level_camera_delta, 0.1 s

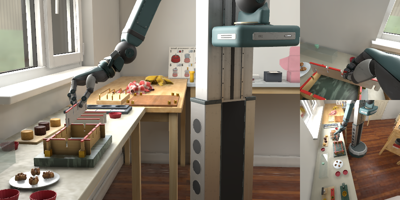R -227 205 1235, -15 82 -56, -98 -7 17, 0, tips 15 40 124, 22 53 126, 5 54 125. Base. Camera 356, 0 16 99, 100 1 0

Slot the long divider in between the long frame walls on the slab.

R500507491498500500500t503516494i499489496m499495498
